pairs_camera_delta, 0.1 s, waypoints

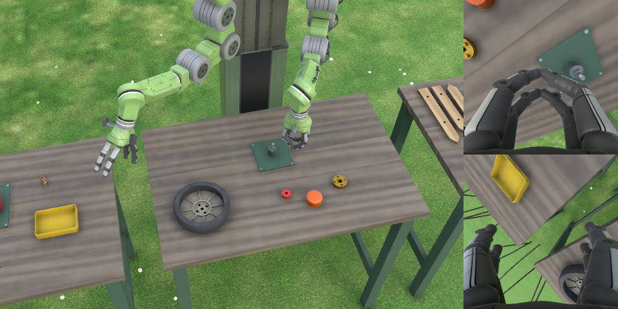R -387 33 1793, -28 85 45, 48 -28 83, 126, tips 18 -74 147, 18 74 147, -18 74 147, -18 -74 147. L 231 -44 1945, 1 63 78, -94 -27 23, 0, tips 19 6 146, 18 -6 147, -18 -5 147, -18 6 147. Base. Camera 1593, 0 -63 -77

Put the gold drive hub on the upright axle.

R: position x=+1 y=+0 z=+0 rotation rx=-0.1 ry=+0.4 rz=+0.1 index index_x=+0 index_y=+0 index_z=+0 middle middle_x=+0 middle_y=+0 middle_z=+0 ring ring_x=+0 ring_y=+0 ring_z=+0 | L: position x=+25 y=+11 z=-11 rotation rx=-7.9 ry=-3.2 rz=-1.9 grip=+46 thumb thumb_x=+0 thumb_y=+26 thumb_z=+0 index index_x=+0 index_y=-29 index_z=+0 middle middle_x=+0 middle_y=-32 middle_z=-1 ring ring_x=+0 ring_y=+32 ring_z=-1 | base forward=+0 left=+0 turn_left=+0.0
